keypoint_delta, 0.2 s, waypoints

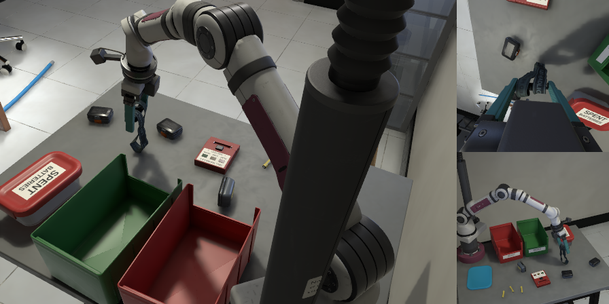R -180 580 738, -16 96 22, -27 18 -95, 65. Camera 699, 3 68 73, 100 -5 0

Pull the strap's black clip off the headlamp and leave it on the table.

R458580529505504487511500505
